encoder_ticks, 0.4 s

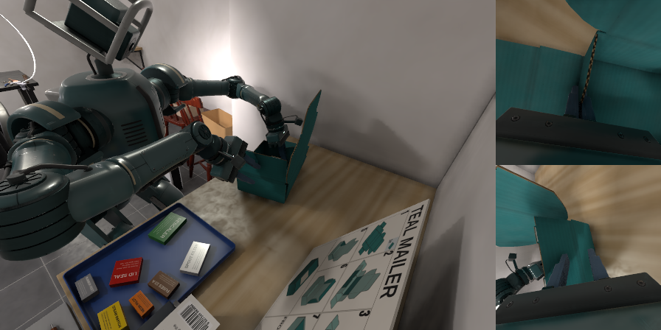R joints 103 40 -100 125 -120 51 116, 458 -21 122, 53 49 -70, -12 -77 -63, 36. L joints 74 56 -77 107 -111 76 42, 516 247 20, 35 -7 -93, -15 -99 2, 2. Torso joints 255. Base. Camera 593 -533 512, -23 79 -56, 96 29 1
3216,2508,906,3467,686,2627,3373,36,2894,2689,1173,3261,781,2911,2528,2,255,0,0,2048

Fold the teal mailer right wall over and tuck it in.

3206,2461,908,3410,722,2610,3333,61,2881,2691,1165,3260,768,2893,2523,0,254,0,0,2048
